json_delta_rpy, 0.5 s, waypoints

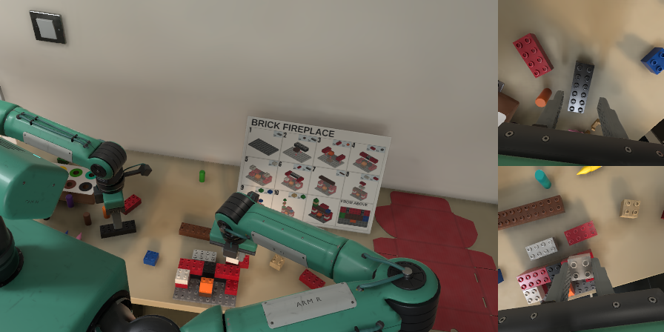R 459 -235 106, 21 3 -98, 14 -99 0, 30. L 455 110 68, 0 -1 -100, -76 -65 0, 50. Base. Camera -157 -418 1012, 70 20 -68, 37 -92 11

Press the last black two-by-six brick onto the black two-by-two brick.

{"right": {"position": {"x": -38.3, "y": -20.2, "z": -25.9}, "rotation": {"roll": 0.1, "pitch": 0.3, "yaw": 8.9}, "grip": 0.00}, "left": {"position": {"x": -0.1, "y": 0.5, "z": -0.4}}, "base": {"forward": 0.2, "left": 0.1, "turn_left": 0.0}}
